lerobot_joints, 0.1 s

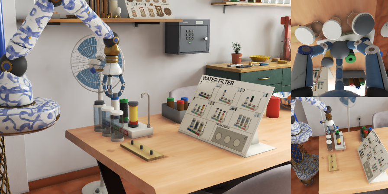R joints 7 28 37 110 -22 49 -42, 453 165 190, 0 0 -100, 12 99 0, 42, tips 0 -28 146, 25 14 146, -26 14 146. Torso joints 545. Base. Camera 671 -1497 519, -4 98 -20, 100 4 0
{"j1.pos": 7.1, "j2.pos": 28.2, "j3.pos": 37.1, "j4.pos": 110.2, "j5.pos": -22.3, "j6.pos": 49.1, "j7.pos": -41.7, "grip.pos": 29, "thumb_x.pos": 0.0, "thumb_y.pos": -28.0, "thumb_z.pos": 145.8, "index_x.pos": 25.3, "index_y.pos": 14.0, "index_z.pos": 145.8, "middle_x.pos": -26.1, "middle_y.pos": 14.3, "middle_z.pos": 145.9, "t1.pos": 545.2, "forward.pos": 0.0, "left.pos": 0.0, "turn_left.pos": 0.0}

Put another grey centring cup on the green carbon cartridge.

{"j1.pos": 2.6, "j2.pos": 32.4, "j3.pos": 36.8, "j4.pos": 102.3, "j5.pos": -23.7, "j6.pos": 53.4, "j7.pos": -41.0, "grip.pos": 19, "thumb_x.pos": 0.0, "thumb_y.pos": -17.8, "thumb_z.pos": 142.2, "index_x.pos": 11.3, "index_y.pos": 6.3, "index_z.pos": 140.6, "middle_x.pos": -12.0, "middle_y.pos": 7.4, "middle_z.pos": 140.9, "t1.pos": 545.2, "forward.pos": 0.0, "left.pos": -0.2, "turn_left.pos": 0.0}
